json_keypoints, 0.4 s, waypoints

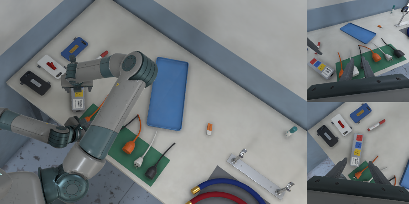R 553 -347 157, 21 -4 -98, -16 -99 0, 84. L 351 -401 165, 28 -67 -69, -91 -41 2, 30. Camera -221 -284 1699, 37 -22 -90, -28 -95 12
{"right": {"points": [527.6, -342.5, 274.4, 561.9, -295.3, 157.3, 544.7, -398.3, 157.3]}, "left": {"points": [317.6, -320.8, 247.5, 328.5, -411.2, 165.5, 373.9, -391.0, 164.2]}}

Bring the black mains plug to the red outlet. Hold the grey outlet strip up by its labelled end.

{"right": {"points": [524.4, -329.6, 269.9, 560.4, -282.4, 153.3, 542.7, -385.3, 153.0]}, "left": {"points": [303.8, -326.4, 240.2, 312.2, -421.3, 163.2, 358.8, -404.0, 162.9]}}
